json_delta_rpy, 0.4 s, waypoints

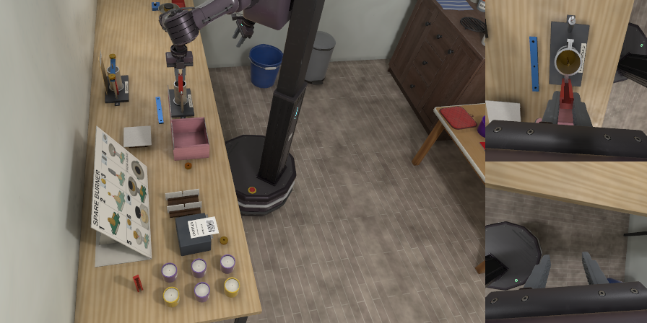R 282 -172 930, 36 8 -93, 75 -62 24, 50. L 303 315 997, 0 0 -100, -77 -64 0, 18. Base. Camera -516 1439 2105, 25 -59 -77, -88 -48 9

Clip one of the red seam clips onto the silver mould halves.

{"right": {"position": {"x": 0.2, "y": 0.0, "z": -0.1}}, "left": {"position": {"x": 0.4, "y": -0.9, "z": -54.0}, "grip": 0.00}}
